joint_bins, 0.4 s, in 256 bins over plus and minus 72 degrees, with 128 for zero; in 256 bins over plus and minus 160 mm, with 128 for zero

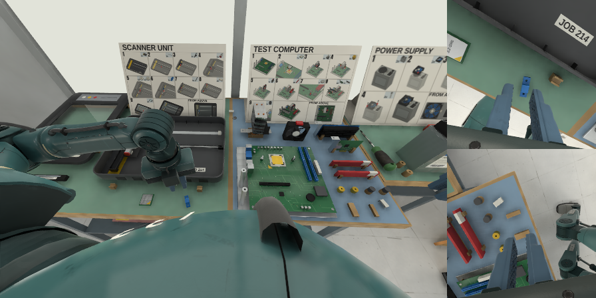R joints 103 83 -95 119 -85 96 -58, 358 -378 182, 0 -1 -100, -100 -6 0, 13. L joints 53 57 -66 140 71 -100 107, 287 194 76, 0 0 -100, 49 -87 0, 22. Torso joints 371. Base. Head 14 50. Camera 104 18 494, 62 15 -77, 24 -97 0

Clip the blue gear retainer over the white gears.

128 128 128 128 128 128 128 30 125 123 124 128 121 128 133 50 128 128 128 128 128 128
